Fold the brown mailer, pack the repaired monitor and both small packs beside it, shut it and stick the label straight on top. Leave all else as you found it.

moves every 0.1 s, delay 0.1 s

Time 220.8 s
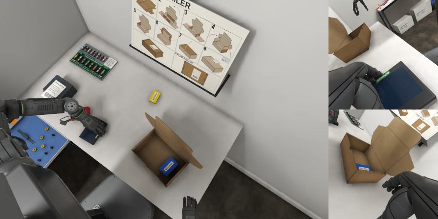C568 R523745238502598518509482598078t512494605i518585606m503585605r489585602l476584588e503681141 L410774332495599491412500548080t512516601i517412605m503413605r490412602l476415588e343684323

hold
Li500506502r500501500
Lr500501500
hold
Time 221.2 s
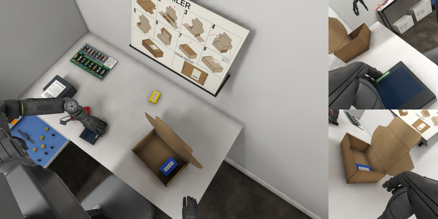C568 R523745238502598518509482598078t512494605i518585606m503585605r489585602l476584588e503681141 L410774333495599491412500548080t512515602i517412605m503409604r490415602l476416587e343684324

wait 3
L500495499
L500488499
L500474500
L500464500t501490503i500506502r500503501
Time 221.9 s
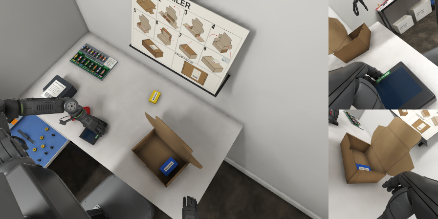C568 R523745238502598517509482598078t512494605i518585606m503585605r489585602l476584588e503681141 L410772332495599491412500548080t512513602i517414605m503409604r490414602l476416587e342681325

L500470499t500491503i500503501m500502502r500502500
L500482498t500492502i500504500m500503502r500501500l500502501
Lt500499500i500496499m500500501r500501500l500495498
Lt500501499i500499499m500504500l500499500
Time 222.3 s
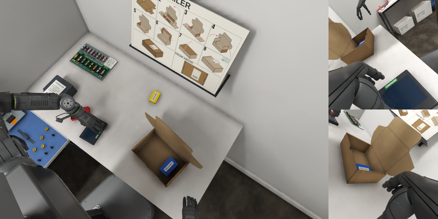C568 R523745238502598518509482598078t512494605i518585606m503585605r489585602l476584588e503681141 L410764332495599491412500548073t513501606i517420607m503411605r490417602l476417588e341673327

Lm500505500l500502501
Ll500502501
Lm501500500l500503501
L499500499500501500500t500504499i500496499m500496499r500497499l500497498
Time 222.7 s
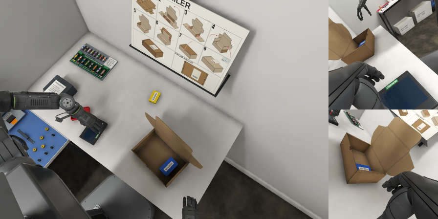C568 R523745238502598517509482598078t512494605i518585606m503585605r489585602l476584588e503681141 L410763332495599491412500548073t513503605i517418606m503416605r490417602l477418589e341673327

L499501499500502500500t499511496i500488495m500489496r500489496l500493496
L498501499499503500500t499517493i500483492m500485493r500483493l500485490
L498502500499503501500t501517492i500484492m500487494l499483488
L498502500499504501500t499511494m500491495r500489495
